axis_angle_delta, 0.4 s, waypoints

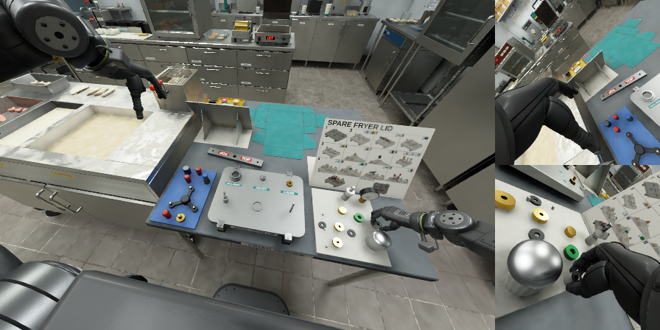R 443 -422 832, 0 0 -100, 74 67 0, 16, tips 13 25 105, 20 53 106, 5 54 106, -8 34 55, -18 33 50. L 468 322 1224, 0 0 -100, -100 0 0, 81, tips 13 11 103, 20 -89 104, 5 -90 105, -9 -34 56, -18 -33 50. Base. Camera 129 14 1439, 64 12 -76, 18 -98 0

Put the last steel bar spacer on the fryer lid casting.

right position: -0.1 0.2 0.8; gripper: 0.0; thumb: 0.1 1.0 -0.4; index: -0.1 -0.6 -0.2; middle: -0.1 -0.6 -0.3; ring: 0.0 0.0 -0.4; little: 0.1 0.0 -0.3
left position: 0.0 0.0 0.0; thumb: 0.0 0.0 0.0; index: 0.0 0.0 0.0; middle: 0.0 0.0 0.0; little: 0.0 0.0 0.0
base: 0.0 0.0 0.0
